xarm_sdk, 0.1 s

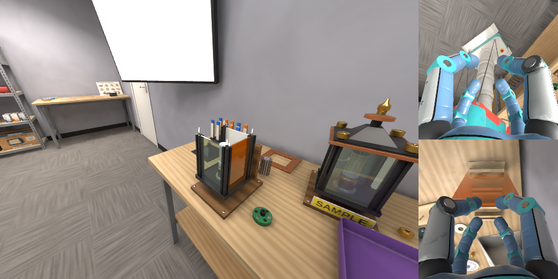R 145 -832 963, 1 0 -100, -54 -84 -1, 27, tips 0 -20 123, 21 0 123, 0 20 124, -20 0 123. L 271 331 1183, -1 2 -100, 98 17 0, 35, tips 0 24 123, 24 0 123, 0 -25 123, -24 0 123. Base. Head -16 24. Camera 164 -26 1168, 88 -25 -41, -28 -96 0
right.set_servo_cartesian([144.8, -831.7, 962.8, -179.6, -0.4, -32.9])
right.set_gripper_position(183)
right.move_thumb(0.0, -20.2, 122.8)
right.move_index(20.7, 0.0, 123.2)
right.move_middle(0.0, 20.4, 123.5)
right.move_ring(-20.2, 0.0, 123.0)
left.set_servo_cartesian([270.6, 330.7, 1183.2, -179.9, -1.1, 100.0])
left.set_gripper_position(238)
left.move_thumb(0.0, 23.9, 123.0)
left.move_index(24.4, 0.0, 122.7)
left.move_middle(0.0, -24.8, 123.1)
left.move_ring(-23.6, 0.0, 122.8)
base.move(0.0, 0.0, 0.0)
head.move(-16.1, 24.2)

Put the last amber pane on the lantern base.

right.set_servo_cartesian([144.3, -829.4, 950.2, -179.6, -0.4, -33.2])
right.set_gripper_position(119)
right.move_thumb(0.0, -16.3, 122.8)
right.move_index(15.6, 0.0, 123.2)
right.move_middle(0.0, 14.2, 123.0)
right.move_ring(-15.2, 0.0, 123.0)
left.set_servo_cartesian([270.7, 330.8, 1183.2, -179.9, -1.1, 100.0])
left.set_gripper_position(239)
left.move_thumb(0.0, 23.4, 122.6)
left.move_index(24.5, 0.0, 122.7)
left.move_middle(0.0, -25.5, 122.7)
left.move_ring(-23.5, 0.0, 122.5)
